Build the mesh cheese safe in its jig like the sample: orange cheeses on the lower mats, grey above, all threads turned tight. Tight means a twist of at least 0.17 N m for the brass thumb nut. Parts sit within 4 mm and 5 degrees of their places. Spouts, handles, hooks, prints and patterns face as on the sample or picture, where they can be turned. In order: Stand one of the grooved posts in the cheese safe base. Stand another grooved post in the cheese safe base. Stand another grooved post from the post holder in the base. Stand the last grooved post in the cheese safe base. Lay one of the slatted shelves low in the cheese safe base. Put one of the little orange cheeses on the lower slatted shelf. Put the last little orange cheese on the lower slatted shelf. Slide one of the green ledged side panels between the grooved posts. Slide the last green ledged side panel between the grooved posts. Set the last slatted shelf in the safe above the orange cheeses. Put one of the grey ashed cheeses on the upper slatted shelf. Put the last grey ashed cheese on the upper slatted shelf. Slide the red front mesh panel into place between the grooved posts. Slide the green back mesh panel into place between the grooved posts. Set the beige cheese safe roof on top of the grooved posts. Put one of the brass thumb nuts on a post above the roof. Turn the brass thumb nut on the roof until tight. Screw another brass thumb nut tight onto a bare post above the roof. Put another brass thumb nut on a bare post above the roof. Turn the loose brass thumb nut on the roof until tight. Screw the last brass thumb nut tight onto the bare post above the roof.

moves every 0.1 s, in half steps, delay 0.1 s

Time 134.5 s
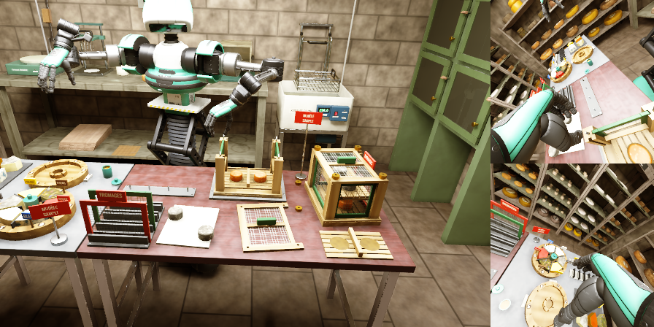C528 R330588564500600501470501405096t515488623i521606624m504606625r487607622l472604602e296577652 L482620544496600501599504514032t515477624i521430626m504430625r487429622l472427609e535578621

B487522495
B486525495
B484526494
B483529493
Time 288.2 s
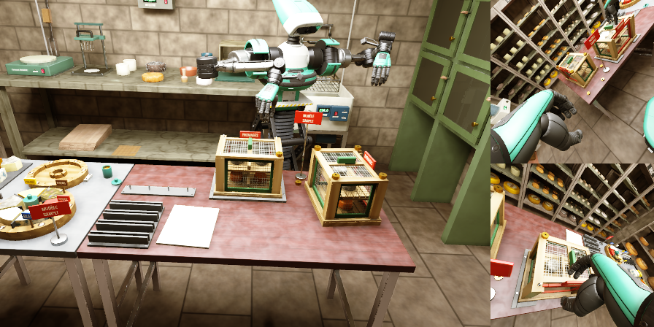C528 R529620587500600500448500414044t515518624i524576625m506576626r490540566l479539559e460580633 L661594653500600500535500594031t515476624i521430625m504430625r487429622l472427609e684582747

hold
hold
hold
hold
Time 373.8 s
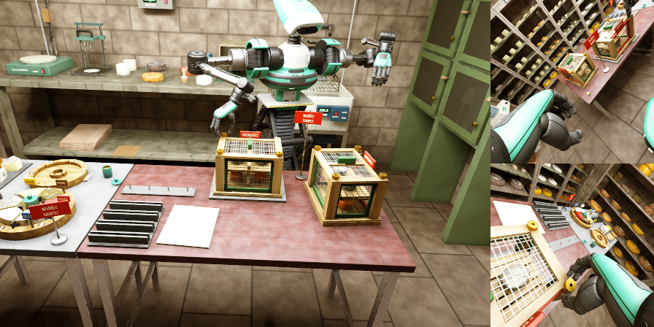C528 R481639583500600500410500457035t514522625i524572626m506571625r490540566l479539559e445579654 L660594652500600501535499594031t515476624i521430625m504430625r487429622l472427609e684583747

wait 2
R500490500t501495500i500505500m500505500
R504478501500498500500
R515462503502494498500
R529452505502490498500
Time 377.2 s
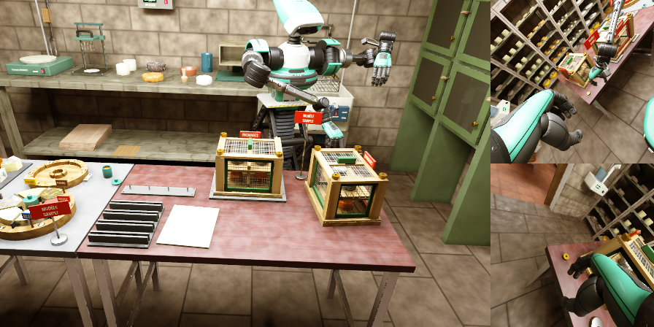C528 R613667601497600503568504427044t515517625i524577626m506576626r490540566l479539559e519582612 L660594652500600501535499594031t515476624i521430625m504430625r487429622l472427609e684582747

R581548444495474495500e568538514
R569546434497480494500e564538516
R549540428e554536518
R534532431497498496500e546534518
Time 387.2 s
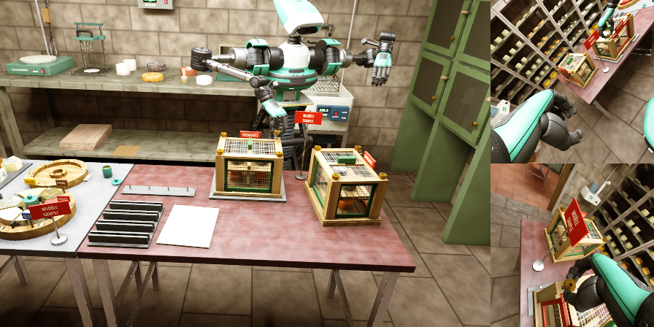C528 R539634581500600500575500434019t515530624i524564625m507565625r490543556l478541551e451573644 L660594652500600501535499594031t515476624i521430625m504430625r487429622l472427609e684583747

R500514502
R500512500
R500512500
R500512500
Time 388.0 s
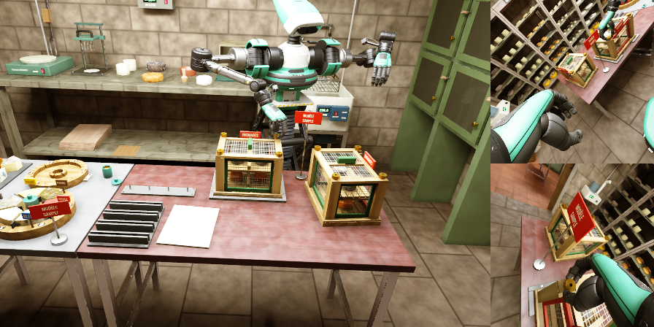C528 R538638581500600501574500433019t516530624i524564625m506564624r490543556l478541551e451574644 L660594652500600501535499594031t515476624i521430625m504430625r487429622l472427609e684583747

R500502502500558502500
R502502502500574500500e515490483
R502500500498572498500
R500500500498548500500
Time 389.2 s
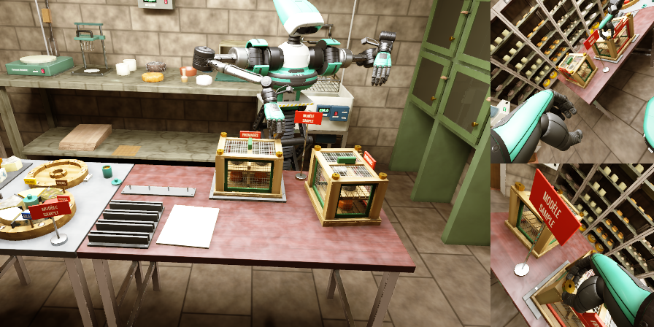C528 R540638580500600500532500405027t513522625i524563625m506564624r490543556l478541551e455572639 L660594653500600500535500594031t515476624i521430625m504430625r487429622l472427609e684583747

R537504483t500503499i500504500m500504500e534482465
R537504471t502505499i500504500m500504500
R521502459t501504499i500506501m500505501r500499502l500499501
R500500455m500505501r500497504l501498505
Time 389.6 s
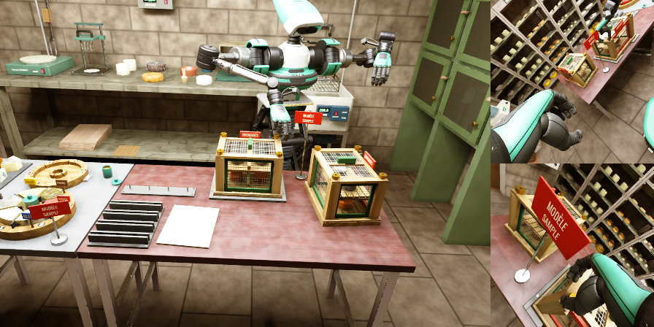C528 R545639575499600501532501405032t517521624i524568625m506569624r490543557l478541551e462569633 L660594652500600501535499594031t515476624i521430625m504430625r487429622l472427609e684583747

R476498468i500504500r500498506l500499504
R461500487r500499503
R454500507t496499500i500501500r500500502l500500502
R458502524t494494501r500500502
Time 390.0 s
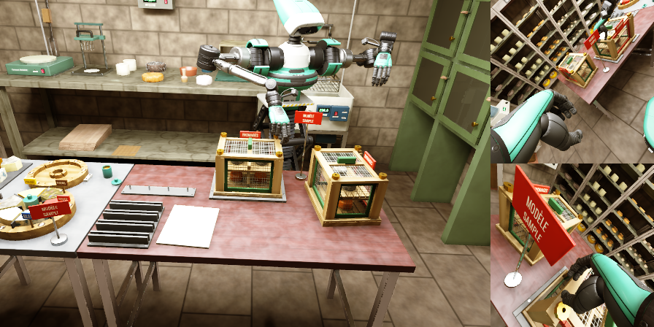C528 R540638571500600500532500405026t518531622i524572625m506572625r490540562l478540556e459570635 L661594652500600501535499594031t515476624i521430625m504430625r487429622l472427609e684583747

R475502539t494489502
R496504545t498486502r500500502l501500502
R521500535t501489502r500500502
R537500515t503493501r500500502e522484477
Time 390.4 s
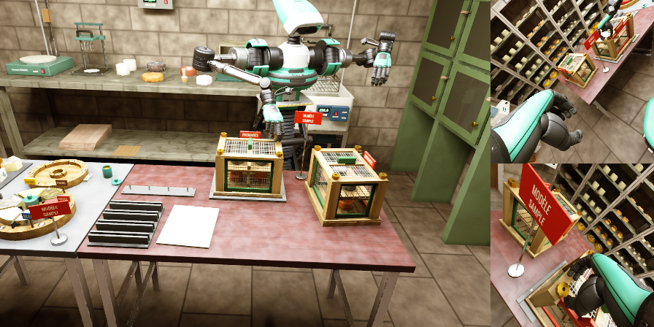C528 R538639578500600500532500405038t512519624i524572625m506572625r490540564l479540558e455572639 L660594652500600501535499594031t515476624i521430625m504430625r487429622l472427609e684583747

R544500494t503499500r500500502l500500501
R538500476t503503500
R520500464t503506500l500499501
R498500460t502509500
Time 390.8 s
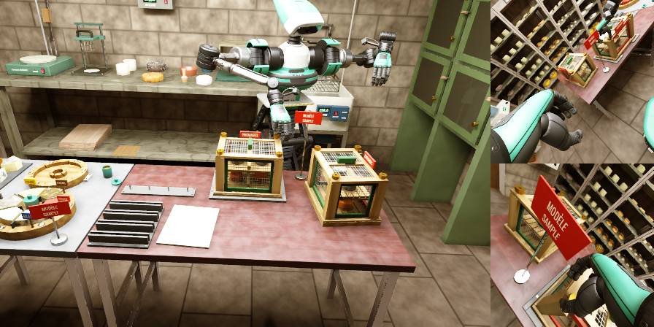C528 R545639575500600500532500405042t516515625i524572625m506572625r490540566l478539559e462569633 L660594652500600501535499594031t515476624i521430625m504430625r487429622l472427609e684583747

R476498468t500509499
R461498485t497507499
R454500505
R457502522t494498500
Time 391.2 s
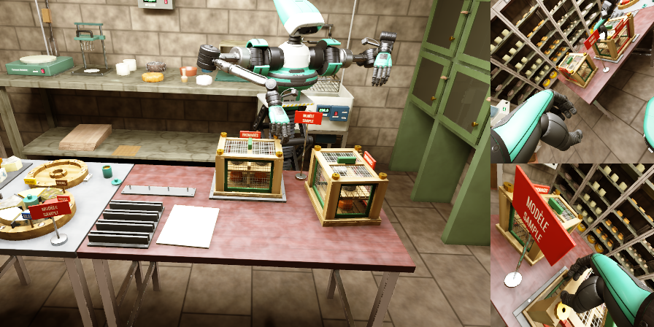C528 R540638571500600500532500405027t519530623i524572625m506572625r490540566l478539560e459570635 L661594652500600501535499594031t515476624i521430625m504430625r487429622l472427609e684583747

R475504539t494492501
R496502545t497488502
R521502537t500488502
R538500519t504490501
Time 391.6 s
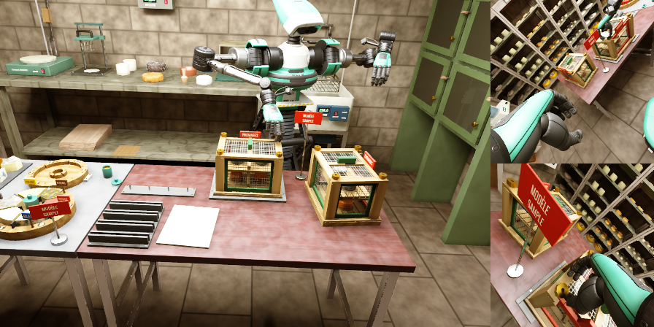C528 R538638578500600500532500405035t509522624i524572625m506572625r490540566l478539560e455572639 L660594652500600501535499594031t515476624i521430625m504430625r487429622l472427609e684583747

R544500498t506494501
R541500478t508499500e536480465
R522500465t506504500
R500500459t503507500
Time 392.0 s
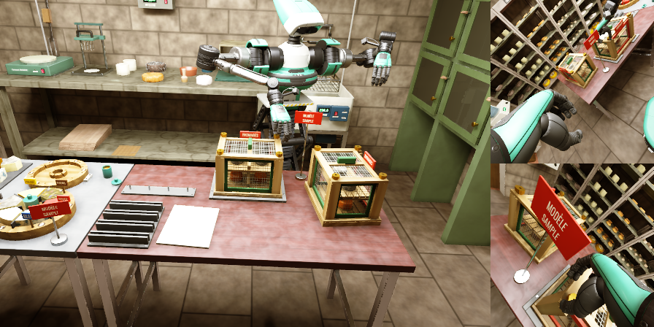C528 R546638575500600500532500405043t517514624i524572625m506572625r490540566l478539560e462569633 L660594652500600501535499594031t515476624i521430625m504430625r487429622l472427609e684583747

R476500470t501507500
R461500485t498508500
R454500507t495505500
R456502525t492499500
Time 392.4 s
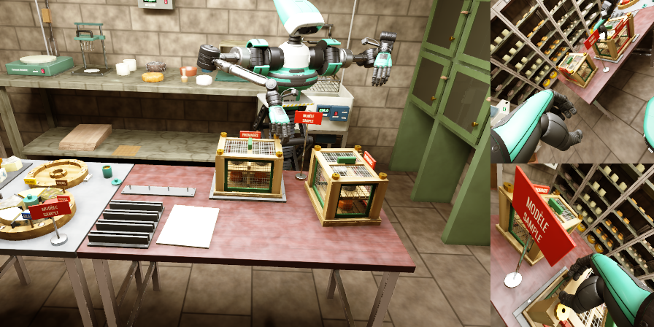C528 R539638572500600500532500405025t520532623i524572625m506572625r490540566l478539560e459570635 L661594652500600501535499594031t515476624i521430625m504430625r487429622l472427609e684583747

R473504540t492493501
R494504546t494487502
R521502537t499486502
R539500521t503489501
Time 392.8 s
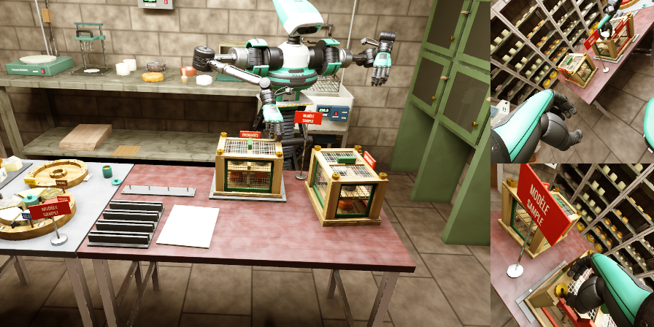C528 R538638578500600500532500405035t509522624i524572625m506572625r490540566l478539560e455572639 L660594652500600501535499594031t515476624i521430625m504430625r487429622l472427609e684583747

R547500499t505494500e531480468
R541500480t506499500
R522500463t506504500
R500500459t503507500
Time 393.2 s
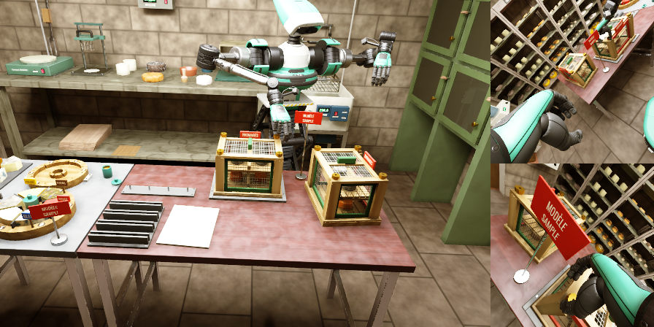C528 R545639575500600500532500405045t516512625i524572625m506572625r490540566l478539560e462569633 L661594652500600501535499594031t515476624i521430625m504430625r487429622l472427609e684583747

R476500470t501509500
R461500487t498508500
R454500505t494506500
R457502522t491500500
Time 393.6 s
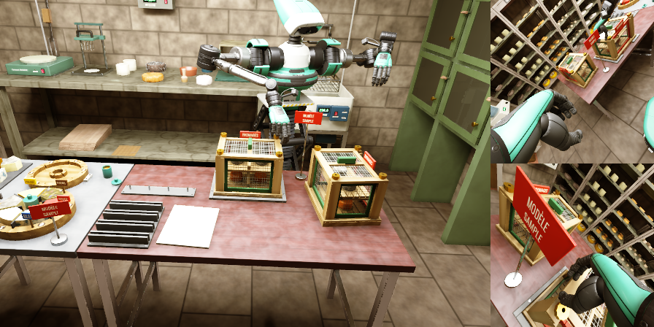C528 R541638571500600500532500405028t521529624i524572625m506572625r490540566l478539560e459570635 L661594652500600501535499594031t515476624i521430625m504430625r487429622l472427609e684583747

R473504540t491494501
R494504546t494489501
R521502537t498487501
R535502524t502489501
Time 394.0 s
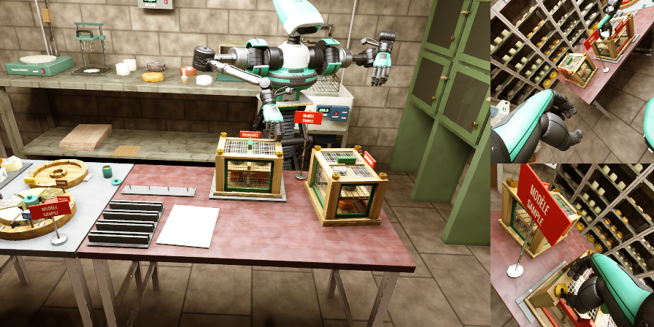C528 R538638578500600500532500405034t508523624i524572625m506572625r490540566l478539560e455572639 L660594652500600501535499594031t515476624i521430625m504430625r487429622l472427609e684583747

R520502521t505493501
R494502522t507499501
R483502516t505502500
R489500508t502504500
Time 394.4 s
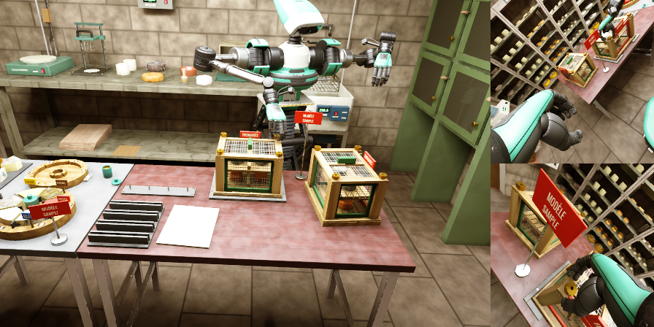C528 R539639581500600500532500405040t514517625i524572625m506572625r490540566l478539560e455572640 L661594652500600501535499594031t515476624i521430625m504430625r487429622l472427609e684583747

Rt501504500
Rt500503500
hold
hold
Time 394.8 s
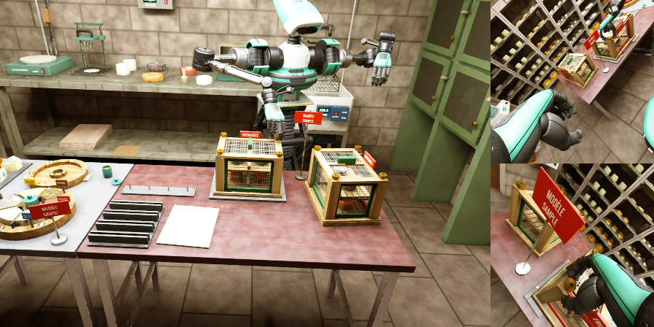C528 R539639582500600500532500405036t515521624i524572625m506572625r490540566l478539560e454572640 L660594652500600501535499594031t515476624i521430625m504430625r487429622l472427609e684583747

R493498487
R492498477
R507498482e512488488
R529500494e522480476
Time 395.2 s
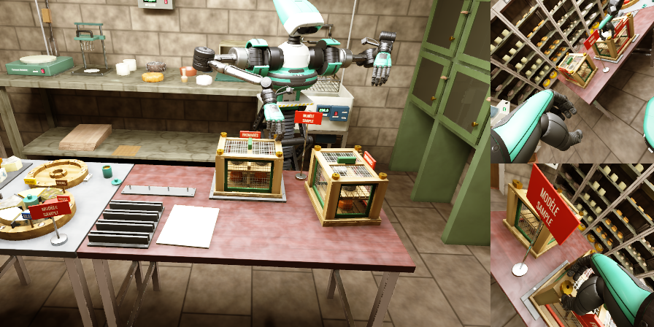C528 R538639579500600500532500405038t515519625i524572625m506572625r490540566l478539560e455572639 L660594652500600501535499594031t515476624i521430625m504430625r487429622l472427609e684583747

R541498490
R541500478t502505500
R522500463t502508499
R500500457t501510499
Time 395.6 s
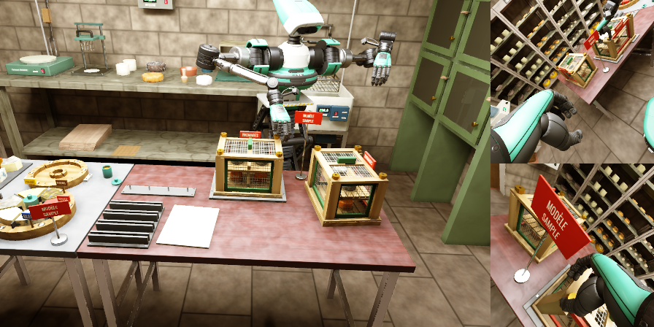C528 R545639576500600500532500405040t516517625i524572625m506572625r490540566l478539560e461569633 L660594653500600501535500594031t515476624i521430625m504430625r487429622l472427609e684583747

R475500466t499509499
R461500485
R456500506t497501500
R462500524t497497500
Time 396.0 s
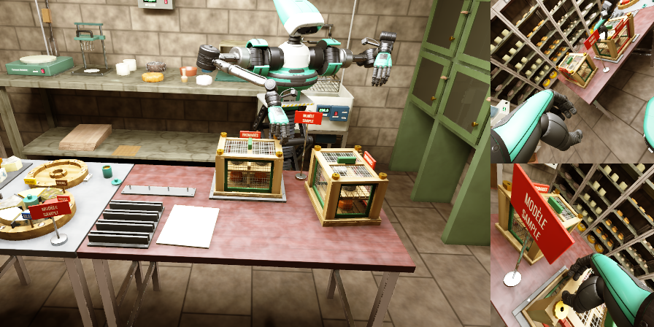C528 R540639571500600500532500405027t517530623i524572625m506572625r490540566l478539560e459570635 L660594652500600501535499594031t515476624i521430625m504430625r487429622l472427609e684583747

R479502539t497494501
R500502543502500500500t499491501
R523500534t501490501
R540500517t504491501
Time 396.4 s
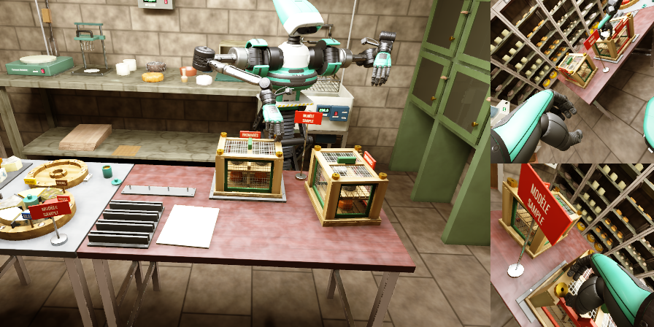C528 R537639578500600501532501405035t510522624i524572625m506572625r490540566l478539560e455572639 L660594652500600501535499594031t515476624i521430625m504430625r487429622l472427609e684583747

R546500497t506495501e534480465
R542500484t507501501
R524498498t505505500
R502500520t503507500
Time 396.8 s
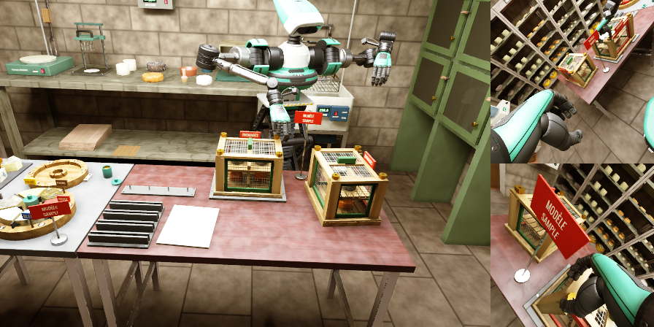C528 R545639577500600501532501405041t516517625i524572625m506572625r490540566l478539560e461569633 L661594652500600501535499594031t515476624i521430625m504430625r487429622l472427609e684583747

R473500530t500505500
R455500523t498503500
R463502511
hold
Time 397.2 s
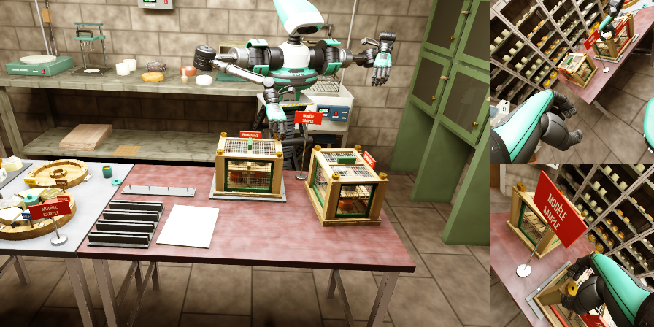C528 R539639582500600501532500405036t515521625i524572625m506572625r490540566l478539560e455572640 L660594652500600501535499594031t515476624i521430625m504430625r487429622l472427609e684583747

hold
hold
hold
hold
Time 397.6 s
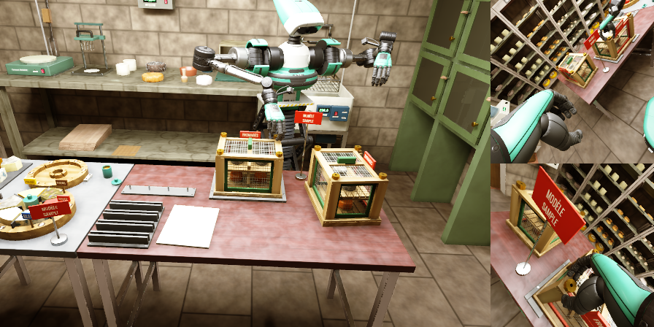C528 R539639581500600501532501405036t515521625i524572625m506572625r490540566l478539560e455572640 L660594652500600501535499594031t515476624i521430625m504430625r487429622l472427609e684583747

hold
R498498500
hold
hold
hold
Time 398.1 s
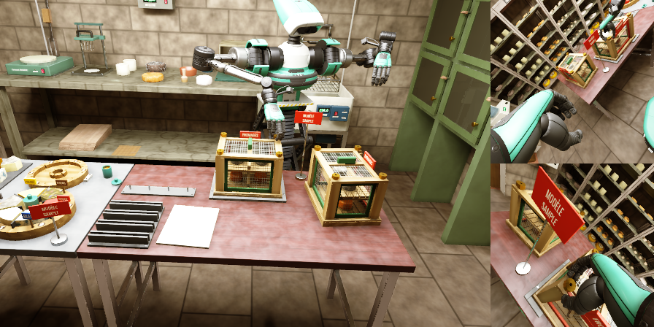C528 R539639582500600501532501405036t515521625i524572625m506572625r490540566l478539560e454572640 L660594652500600501535499594031t515476624i521430625m504430625r487429622l472427609e684583747

Rt500506500i500494500m500495501
Rt500511500i500489500m500490501
Rt501510498i500495499m500496499r500500499l501500499
Rt500501500i500499500m500498500r500500499l501500500
Rt501510497i499493498m500493497l500500499
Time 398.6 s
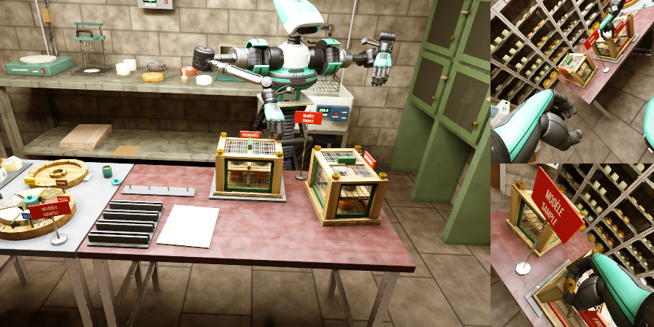C528 R538639582500600501532501405022t515529624i524566625m506566625r490540566l479539559e454572640 L660594652500600501535499594031t515476624i521430625m504430625r487429622l472427609e684583747

Rt502526491i498485496m500486495r500500497l500501498
Rt505539482i497479493m499480491l501500497
Rt505539481i497479492m499480491r500500497l501501497
Rr500500497
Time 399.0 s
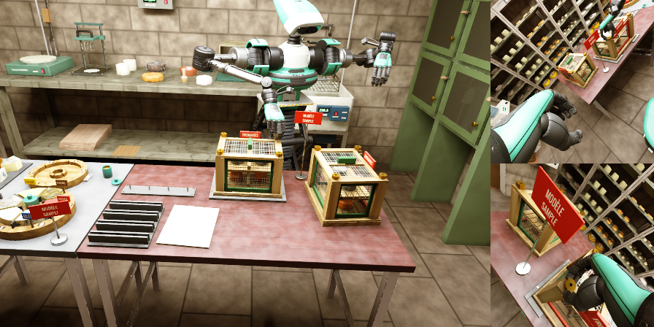C528 R539639582500600501532501405017t516531624i524563625m505563625r490540563l479539556e454572640 L660594652500600501535499594031t515476624i521430625m504430625r487429622l472427609e684583747

Rt504536483i497481493m500482492r500500497l500500498
R500498498500518500500t503533485i497482493m500483492r500500497l500500498
R500500498500552500500t502529488i497485494m500485493r500501497l500500498
R500500498500578500500t501522492i497489496m501489495l500501498e550478450
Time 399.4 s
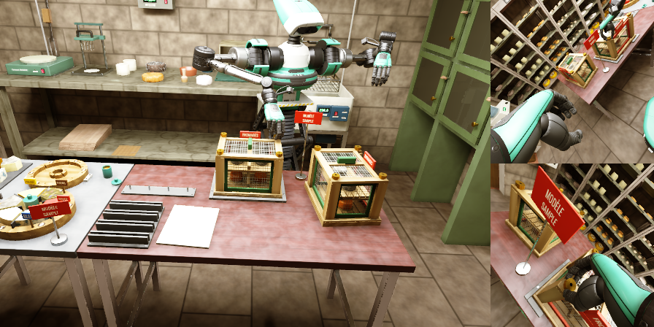C528 R539639582500600501524501403017t516531624i525563625m505563625r490540560l479540554e456571637 L660594652500600501535499594031t515476624i521430625m504430625r487429622l472427609e684583747

R500500498500590500500t500515495i497492498m501492497r500501497l500501498
R500500498500590502500t501516495l500501498
R500500500500590502500t502518494r500501498e575482443
R500500500500572502500t503522493i498490497m499490496l500501499 Le500498500
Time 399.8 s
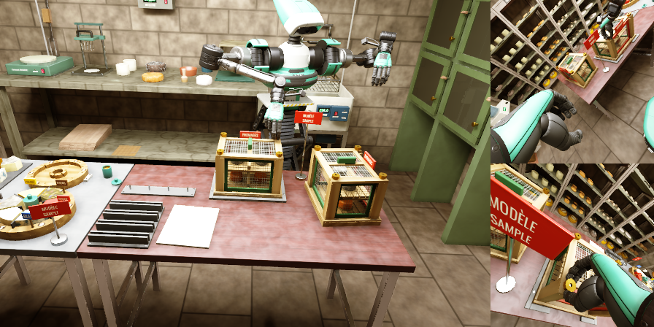C528 R539639581500600501457501410019t514530624i524563625m506564625r490541556l478541551e470567626 L660594652500600501535499594031t515476624i521430625m504430625r487429622l472427609e684583747

R498500500498538500500t504524492i498489496m499489495r499502499
R498498500500512500500t504526491i498488496m499487495
Rt505526490m500487494
Rt505527490
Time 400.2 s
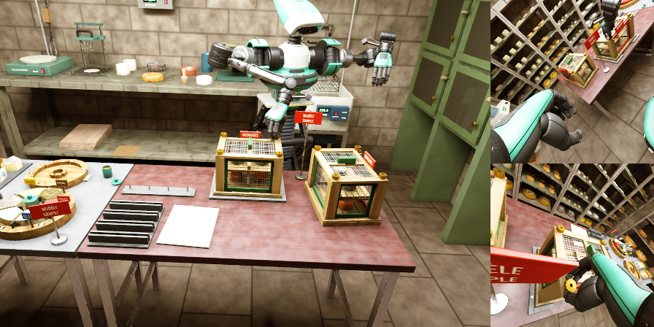C528 R539639581500600500442500419018t514530624i524563625m505563625r490543556l478542551e475565623 L660594652500600501535499594031t515476624i521430625m504430625r487429622l472427609e684582747

Rt503520493i498491497m500490496
Rt501507498i499497499m500497499
Rt499500500i500501500m499500500
Rt500499500i500501500m499501500
Rt500499500i500502500m500502500
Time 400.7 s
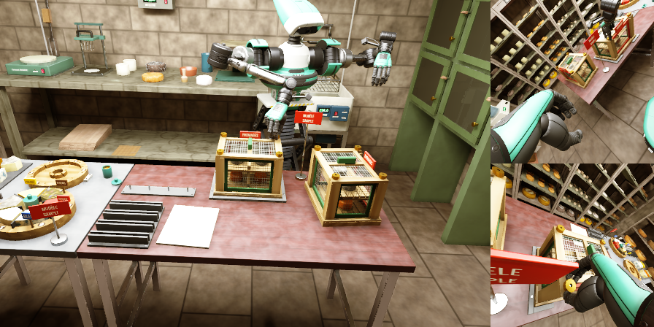C528 R539639581500600500442500418022t514527624i525564625m505565625r490543556l478542551e474565623 L660594652500600501535499594031t515476624i521430625m504430625r487429622l472427609e684582747

Rt500498500i500502500m500503500
Rt500495500i500506500m500506500r500499501l500499501
Rt500494500i500506500m500505500r500499502
Rt501497500i499504500r500498506l501498505
Rm501501500r500499504l501499503
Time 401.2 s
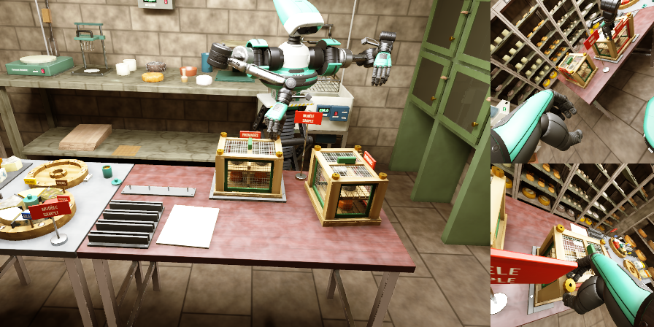C528 R538639581500600500442500418033t514522624i524570625m505570625r490542557l478541552e474565623 L660594652500600501535499594031t515476624i521430625m504430625r487429622l472427609e684582747

R500500502500494500500r501497504l501499506
R500500500500462500500r500498503
R500500500500428500500r500499503l501499504
R496498501500408500500l500500502
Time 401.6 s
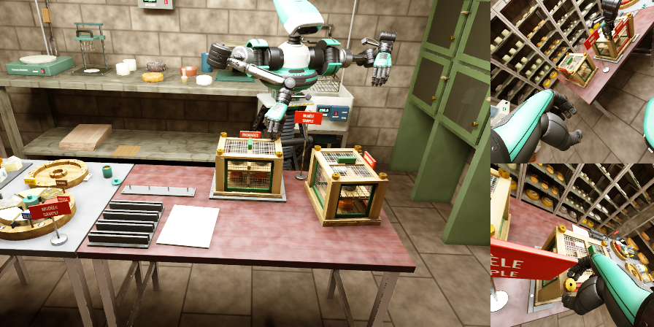C528 R539639581500600501456501410034t515522624i524571625m506571625r490539563l479539558e469567627 L661594652500600501535499594031t515476624i521430625m504430625r487429622l472427609e684582747

R496498503500402498500r500500502
R498498500500402498500r500501501
R500500500500402498500r500501501
R500500500500404500500r500501501
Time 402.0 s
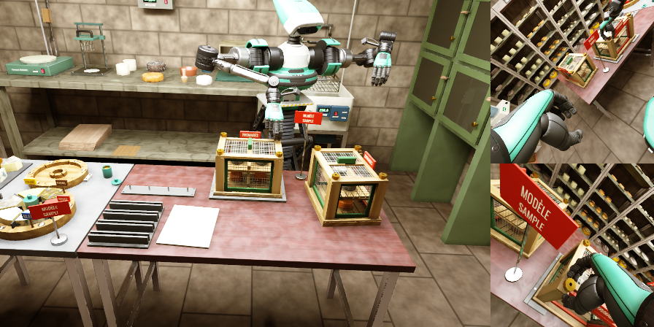C528 R538639582500600501521501402034t515522624i524571625m506571625r490540565l478539560e455572639 L660594652500600501535499594031t515476624i521430625m504430625r487429622l472427609e684582747

R498500498500406498500
R498498498500410498500
R498498498500412498500
R500498498500434498500
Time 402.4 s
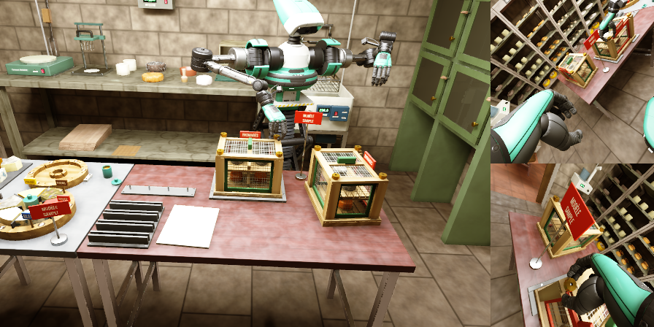C528 R538639582499600501580501440034t515522624i524571625m506571625r490540566l478539560e452574643 L660594652500600501535499594031t515476624i521430625m504430625r487429622l472427609e684582747

R501498496
R502500500500492498500
hold
hold
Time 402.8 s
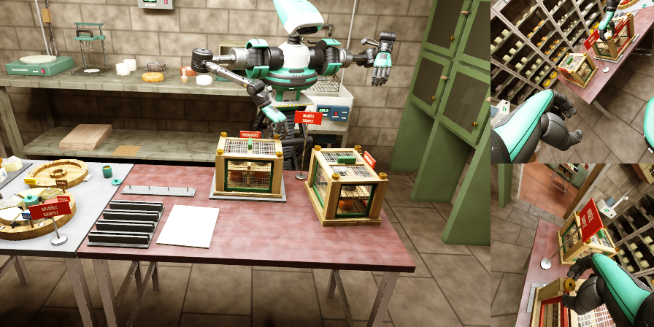C528 R538639581500600501588500452034t515522624i524571625m506571625r490540566l478539560e452574643 L660594652500600501535499594031t515476624i521430625m504430625r487429622l472427609e684582747

R498498500
Rt500501500m500499500
Rt500505500i500495500m500495500
R500500500
